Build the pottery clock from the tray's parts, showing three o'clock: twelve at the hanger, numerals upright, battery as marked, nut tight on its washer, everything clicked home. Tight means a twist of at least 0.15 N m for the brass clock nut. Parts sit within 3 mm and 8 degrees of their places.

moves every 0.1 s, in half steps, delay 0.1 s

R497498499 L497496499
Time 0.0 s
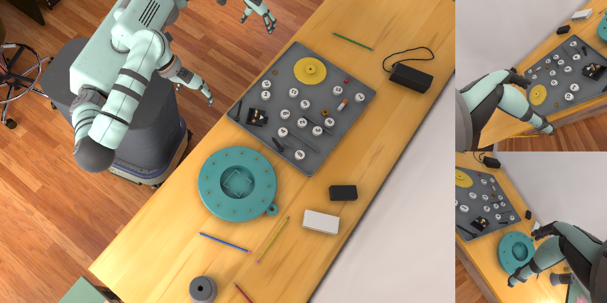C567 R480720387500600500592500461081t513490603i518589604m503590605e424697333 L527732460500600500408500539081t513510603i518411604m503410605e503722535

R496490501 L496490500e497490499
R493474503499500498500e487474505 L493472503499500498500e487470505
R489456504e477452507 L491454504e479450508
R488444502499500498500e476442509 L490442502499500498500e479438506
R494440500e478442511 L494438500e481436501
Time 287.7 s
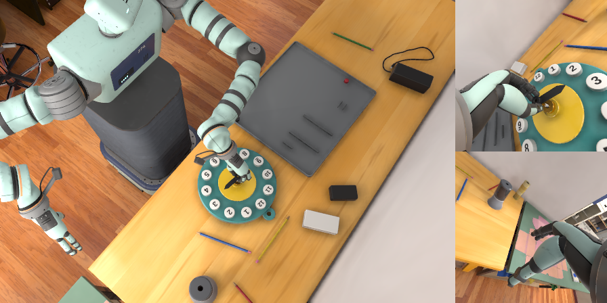C567 R402734293501600500554499416081t513490603i518589604m503590605e325710345 L511774345500600500417500555013t512475604i520450606m506449605e521730428

L501510504500496500500
L501514504
L499518502
L499520502
L501518502
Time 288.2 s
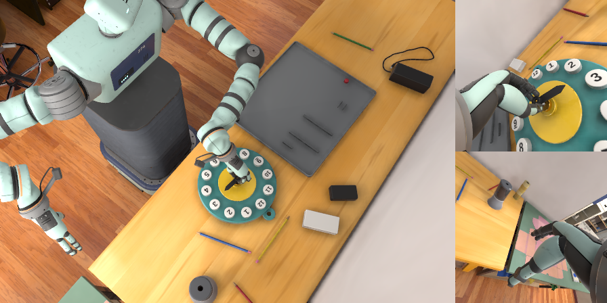C567 R402734293501600500554500416081t513490603i518589604m503590605e325710345 L511779345500600500416500554013t512475604i520450606m506449605e520733428

L501514504
L499508504
L499500502
hold
hold
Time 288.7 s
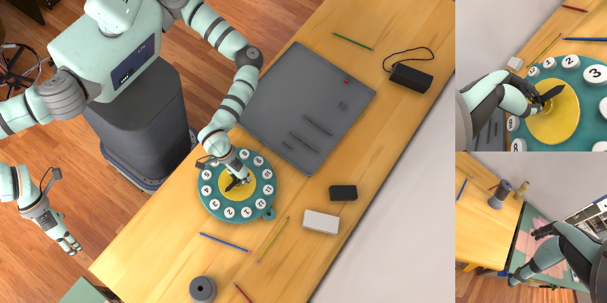C567 R402734293501600500554500416081t513490603i518589604m503590605e325710345 L512781345500600500416500554013t512475604i520450606m506449605e520734428

Li499504499m499504498
Lt501494499i500503500m500503499
Lt500498500i500501500m500501500
Lt500501500i500500499m500499500
Lt500501500i500499499m500498500
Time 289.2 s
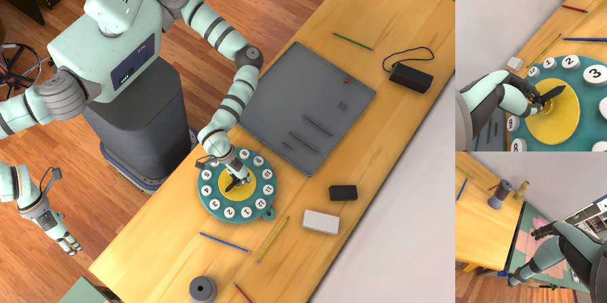C567 R402734293501600500554500416081t513490603i518589604m503590605e325710345 L512781345500600500416500554015t512476605i521449606m505449606e520734428

Lt500502500i500498500m500498500
Lt500502500i500497500m500497500
Lt500505500i499493500m500494500
Lt500503500
Lt500501500m500497500
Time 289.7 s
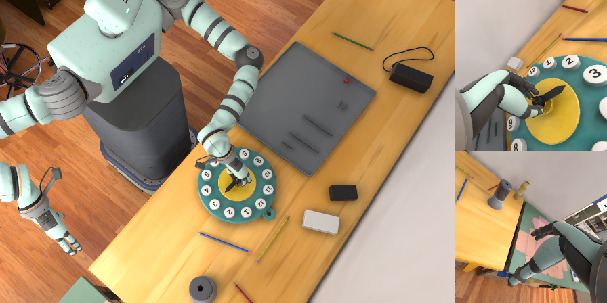C567 R402734293501600500554500416081t513490603i518589604m503590605e325710345 L511781345500600500416500554025t512480605i520443606m505443606e520734428

Li500499500
hold
L499488502
L499480502t500495500i500504500m500503500
L499484504t500493500i500506500m500506500
L497492505i500506500
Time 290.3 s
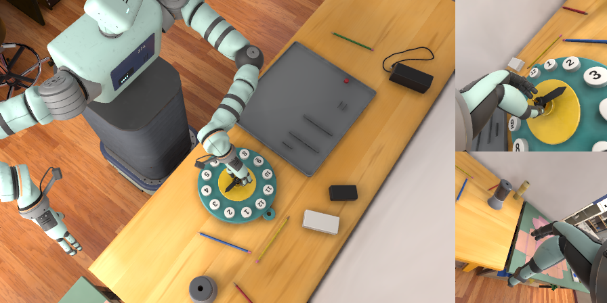C567 R402734293501600500554500416081t513490603i518589604m503590605e325710345 L511779345500600500416500554022t512478605i520444606m505443606e520733428

Lt500494500i500507500m500506500
Lt500495500i500506500m500506500
Lt501496499i500503499m500502499
Lt501491497i499505498m500505498
Lt500499500i500501500m500502500
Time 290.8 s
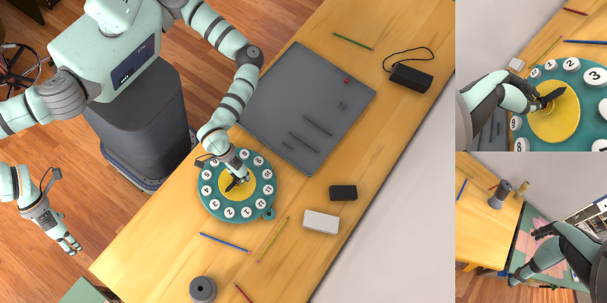C567 R402734293501600500554500416081t513490603i518589604m503590605e325710345 L511779345500600500416500554005t513469604i520452605m505451605e520733428

hold
hold
L501500504
L501502504
L501502502
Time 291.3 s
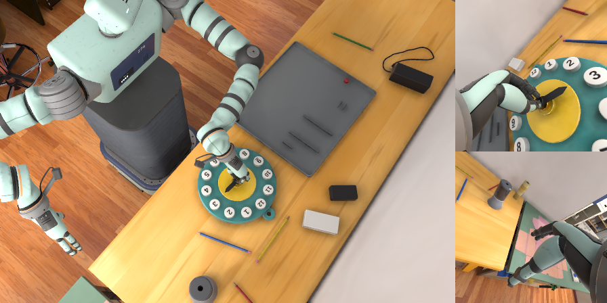C567 R402734293501600500554500416081t513490603i518589604m503590605e325710345 L511779345500600500416500554004t513469605i520453606m505453605e520733428

L499502502
L499502502m500499500
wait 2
L499498504
L499494504
L499482502m500499501
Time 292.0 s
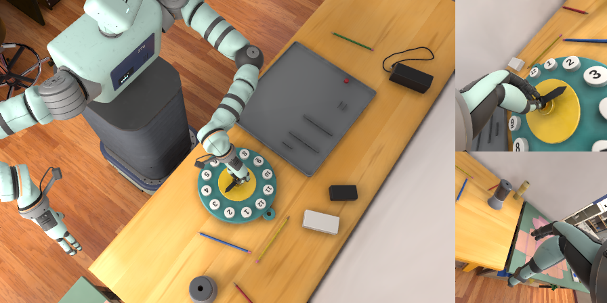C567 R402734293501600500554500416081t513490603i518589604m503590605e325710345 L511780345500600500416500554004t513469605i520453606m505453605e520734428

L499470502t500502500i500498500m500497501
L499470504t500508500i500492500m500492500
L501478510t500510500i500489500m500490500
L499486527
L499494548
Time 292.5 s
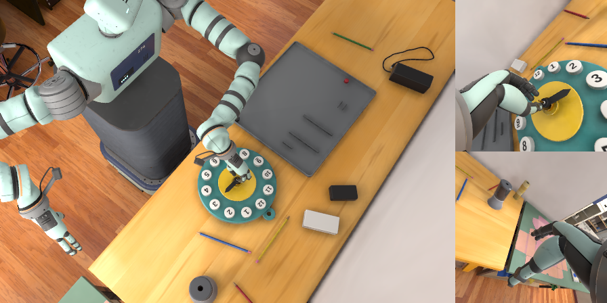C567 R402734293501600500554500416081t513490603i518589604m503590605e325710345 L511774347500600500416500554019t512476605i520444606m505444605e522731430

L502498576
L503498601
L501498616
L501498622
L501498624
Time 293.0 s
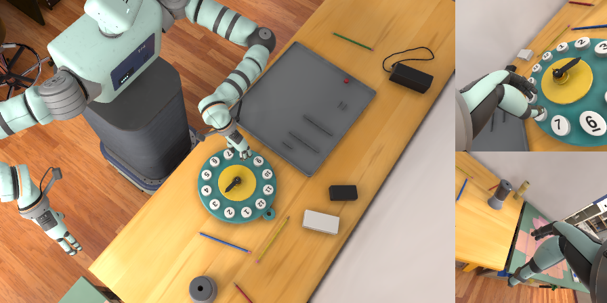C567 R403734293501600500554500416081t513490603i518589604m503590605e325710345 L512774371500600499416501554025t512479605i520441606m505442606e533730451

L501502624
L502514620502498499500
L502526613
L500542591
L499552565
